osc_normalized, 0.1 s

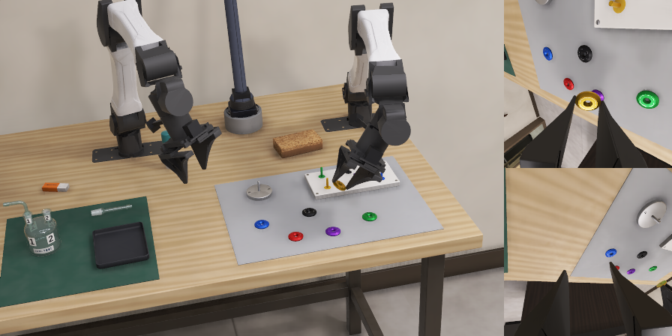R 415 -156 122, 24 35 -91, -63 77 13, 54. L 480 155 89, 10 -56 -82, 16 83 -54, 31. Camera 1950 -177 1023, -86 8 -51, 14 99 -7

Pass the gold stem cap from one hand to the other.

[0.003, 0.073, 0.003, 0.038, -0.048, 0.074, -0.44, -0.032, -0.081, 0.013, -0.100, 0.006, -0.025, 0.21]
